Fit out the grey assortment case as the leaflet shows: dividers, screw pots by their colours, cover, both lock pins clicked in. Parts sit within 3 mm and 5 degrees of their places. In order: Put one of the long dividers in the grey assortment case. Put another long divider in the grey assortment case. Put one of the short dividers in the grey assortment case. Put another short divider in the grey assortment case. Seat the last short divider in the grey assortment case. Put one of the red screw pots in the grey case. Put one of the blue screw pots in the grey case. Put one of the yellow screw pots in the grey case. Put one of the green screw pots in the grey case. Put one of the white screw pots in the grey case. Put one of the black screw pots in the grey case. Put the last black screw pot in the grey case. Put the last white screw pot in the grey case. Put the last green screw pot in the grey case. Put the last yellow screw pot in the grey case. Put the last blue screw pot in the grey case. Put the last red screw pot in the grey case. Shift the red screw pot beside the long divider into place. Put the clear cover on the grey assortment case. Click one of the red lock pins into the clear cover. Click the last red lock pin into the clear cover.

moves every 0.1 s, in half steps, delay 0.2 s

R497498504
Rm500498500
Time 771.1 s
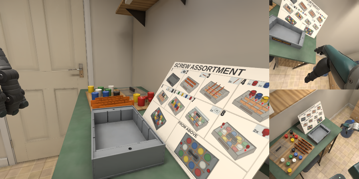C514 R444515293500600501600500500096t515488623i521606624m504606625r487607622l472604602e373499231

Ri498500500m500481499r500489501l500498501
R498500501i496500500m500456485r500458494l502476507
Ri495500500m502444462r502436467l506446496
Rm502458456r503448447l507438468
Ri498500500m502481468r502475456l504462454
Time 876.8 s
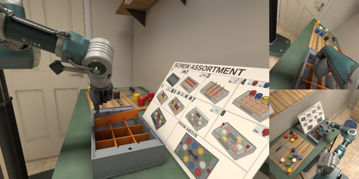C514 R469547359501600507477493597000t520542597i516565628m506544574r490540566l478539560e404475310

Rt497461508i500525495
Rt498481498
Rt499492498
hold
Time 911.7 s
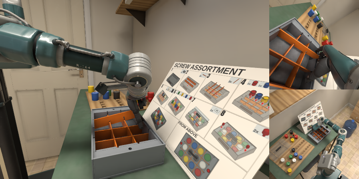C514 R504555363524596511477494597072t515488623i516606623m506544574r490540566l478539560e425492323

R500508496
R499498494m501498500
R495490496
R494490501
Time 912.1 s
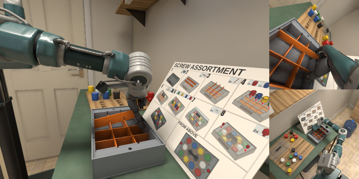C514 R504554363523597509477496597071t515488623i516606623m506542574r490540566l478539560e424491322

hold
Rm499502500
R496496500
hold
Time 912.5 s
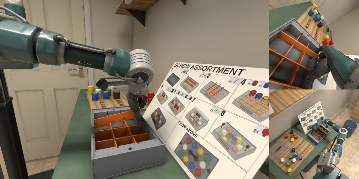C514 R504553363522597507478498597071t515488623i516606623m507541574r490540566l478539560e423490321

Rm500501501
hold
R496500502
hold
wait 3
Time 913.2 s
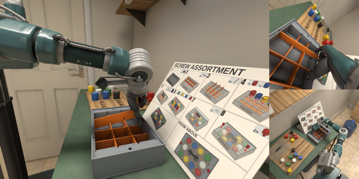C514 R503553362522597507478498598072t515488623i516606623m506544575r490540566l478539560e423490321

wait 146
R498502501
R499506503
R499510503
R499514503
R499518503
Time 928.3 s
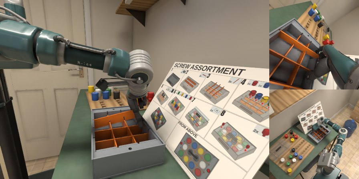C514 R504554363522597507478498598072t515488623i516606623m506543574r490540566l478539560e423490321

R502528504
R502536504
R503542505e510508511
R504544507
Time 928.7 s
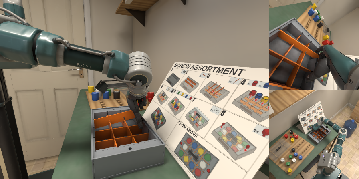C514 R504555363523597510478496597072t515488623i516605623m506543573r490540566l478539560e424491322

R503544510
R501544511i499501500
R501544511
Ri498501499
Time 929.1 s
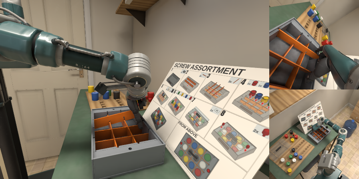C514 R504555364524596512478494597071t515488623i516605624m507542571r490540566l478539560e425491322

R502542508m499502506
R500534504i498500499m499503506
R500524500i498499500m499503507
R498516496i497497501m499504507
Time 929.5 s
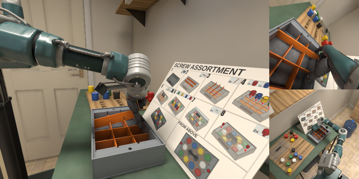C514 R504555364523597512478494597071t515488623i516606623m506542571r490540566l478539560e425491323

R498506496i498494502m500503506
R496498497i498493502m500503505
R496490500i498493502m500502504
R496490502i499495501
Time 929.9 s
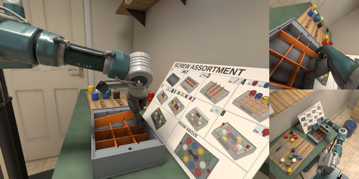C514 R504554363522597509477496597070t515488623i515602625m506544576r490540566l478539560e424490322

Ri499496501m500499499
Rm500498497
R496496500m500498496
hold
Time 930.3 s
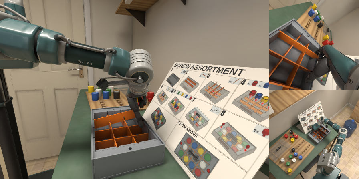C514 R504553363522597507478498597068t515488623i515597626m506544577r490540566l478539560e424489322

Ri500502500
Ri501507498
Ri501508498
R496496502i501506498
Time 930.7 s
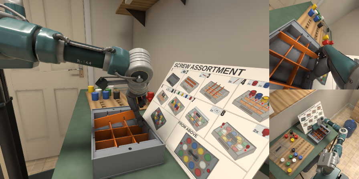C514 R504553362522597507478498597069t515488623i514600626m506543574r490540566l478539560e423489321

R496478502
R497456504501500502500
R496450511499498512500
R494460523499498521500
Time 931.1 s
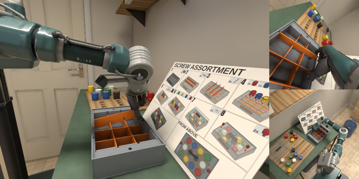C514 R503549362521597507478498598070t515488623i515603625m506543574r490540566l478539560e423488321

R493478530498498528500
R493490530499496530500
R495496521498498519500
R496498509499500507500
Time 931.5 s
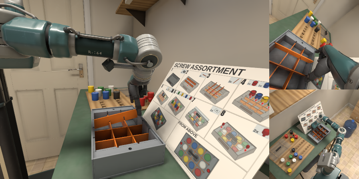C514 R502544368504600507477494597070t515488623i515603625m506543574r490540566l478539560e429490326

hold
hold
hold
hold
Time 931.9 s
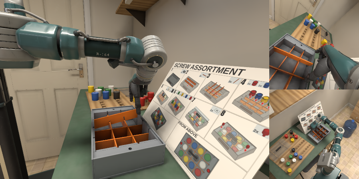C514 R501543368501600507477493597070t515488623i515603625m506543574r490540566l478539560e430491328

R496500502
R496502502
hold
hold
hold
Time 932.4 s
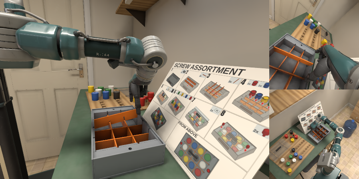C514 R501544369500600507477493597070t515488623i515603625m506543574r490540566l478539560e431491328

Rt500505501i500494500
Rt500511501i500489500
Rt500514501i500488500
Rt500513500i500488500
Rt500512500i500487500
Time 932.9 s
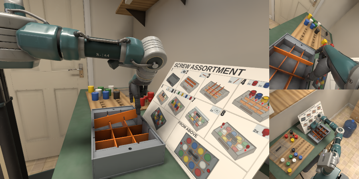C514 R502544369501600507477493597058t515496624i515594625m506543574r490540566l478539560e431491328

Rt500513500i500487500
Rt500513500i500488500
Rt500511500i500488500
Rt500509500i500489500
